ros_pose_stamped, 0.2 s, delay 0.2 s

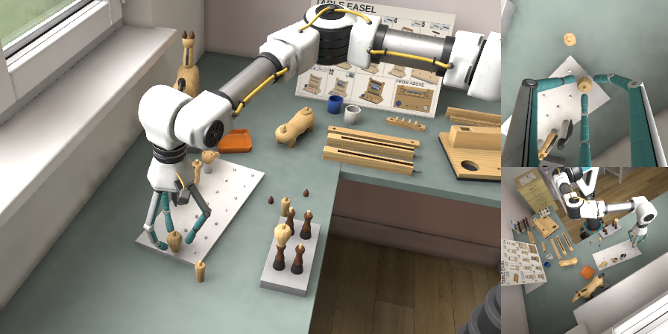R 670 26 786, 0 0 -100, 99 14 0, 42, tips 0 -27 199, 24 14 199, -24 14 199. Base. Camera 366 727 1535, 17 -78 -60, -97 -25 5
pose: {position: {x: 0.6698, y: 0.0261, z: 0.7863}, orientation: {x: 0.657, y: 0.754, z: 0.001, w: 0.001}}
gripper: {position: 0.0418}
thumb: {thumb_x: 0.0000, thumb_y: -0.0271, thumb_z: 0.1991}
index: {index_x: 0.0237, index_y: 0.0136, index_z: 0.1993}
middle: {middle_x: -0.0237, middle_y: 0.0137, middle_z: 0.1993}
base: {forward: 0.0000, left: 0.0000, turn_left: 0.000}

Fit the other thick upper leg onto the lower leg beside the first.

pose: {position: {x: 0.6697, y: 0.0261, z: 0.7863}, orientation: {x: 0.657, y: 0.754, z: 0.001, w: 0.001}}
gripper: {position: 0.0233}
thumb: {thumb_x: 0.0000, thumb_y: -0.0201, thumb_z: 0.1990}
index: {index_x: 0.0154, index_y: 0.0089, index_z: 0.1984}
middle: {middle_x: -0.0154, middle_y: 0.0090, middle_z: 0.1982}
base: {forward: 0.0000, left: 0.0001, turn_left: 0.000}
